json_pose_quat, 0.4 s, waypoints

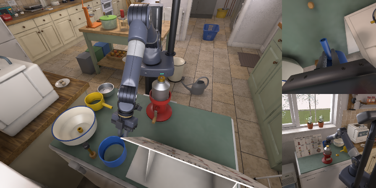R 706 -92 74, 39 -14 -91, 35 94 0, 17. Base. Camera 991 58 645, -71 -12 -69, -12 99 -5
{"arm": {"position": [0.706, -0.092, 0.074], "rotation": [0.208, 0.172, 0.962, -0.038], "gripper": 0.017}, "base": [0.000, 0.000, 0.000]}

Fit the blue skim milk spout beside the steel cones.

{"arm": {"position": [0.660, -0.037, 0.189], "rotation": [0.198, 0.370, 0.904, -0.084], "gripper": 0.000}}
